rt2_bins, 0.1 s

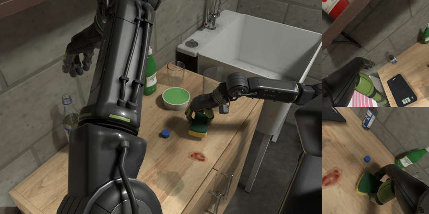R 441 -320 844, 0 -1 -100, 97 25 0, 36, tips 16 19 124, 24 70 125, 7 70 124, -10 40 62, -21 39 56. L 484 62 1263, 0 0 -100, -100 0 0, 96, tips 15 12 123, 21 -106 124, 4 -106 125, -13 -107 122, -28 -104 102. Camera 126 379 1598, 43 -61 -67, -82 -57 0

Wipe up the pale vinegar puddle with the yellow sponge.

0 128 140 139 128 128 124 209 128 128 128 128 128 128 128 128 128 128 128 127 128 128 128 128 128 128 128 128 128 0 128 128 128 128 128 128 128 128 128 128 128 128 128 128 128
